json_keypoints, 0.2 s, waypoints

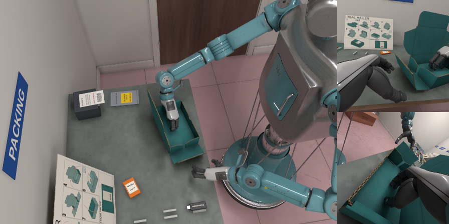R 541 -67 17, 8 2 -100, -12 99 1, 35, tips 15 23 124, 21 73 125, 4 75 125. L 446 178 53, 22 -68 -70, -97 -23 -7, 74, tips 15 -2 125, 21 -91 125, 4 -91 125. Base. Camera 647 649 1211, -7 -55 -84, -99 16 -2
{"right": {"points": [532.2, -69.3, 137.1, 544.8, -94.8, 17.2, 538.1, -39.8, 17.6], "thumb": [14.8, 23.5, 123.8], "index": [20.8, 73.3, 124.8], "middle": [4.3, 74.5, 125.0]}, "left": {"points": [419.9, 260.0, 136.6, 400.3, 167.1, 49.5, 491.4, 188.9, 56.5], "thumb": [15.1, -2.1, 124.7], "index": [21.1, -90.9, 125.2], "middle": [4.1, -91.2, 125.2]}, "base": [0.0, 0.0, 0.000]}

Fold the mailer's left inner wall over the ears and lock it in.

{"right": {"points": [529.8, -72.7, 122.1, 541.8, -102.4, 2.6, 534.5, -43.2, 2.1], "thumb": [14.7, 19.8, 124.5], "index": [21.5, 74.7, 125.6], "middle": [4.3, 74.7, 125.1]}, "left": {"points": [422.6, 254.5, 127.9, 409.6, 160.0, 42.4, 495.7, 183.9, 50.0], "thumb": [15.2, -4.6, 124.7], "index": [21.1, -87.9, 125.2], "middle": [4.1, -89.2, 125.2]}, "base": [0.0, 0.1, 0.000]}
